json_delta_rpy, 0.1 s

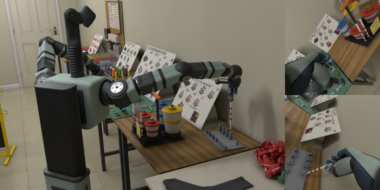R 544 -613 245, 1 0 -100, 98 19 1, 2, tips 13 31 104, 20 45 105, 6 46 105, -8 35 51. L 534 140 228, 2 1 -100, -64 77 -1, 54, tips 13 -6 104, 18 -72 106, 3 -73 105, -10 -73 102. Base. Camera -1095 -905 813, 85 42 -31, 43 -90 -5

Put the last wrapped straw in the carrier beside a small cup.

{"right": {"position": {"x": -13.2, "y": 12.8, "z": 1.3}, "rotation": {"roll": 0.0, "pitch": 0.0, "yaw": 3.6}, "grip": 0.00}}
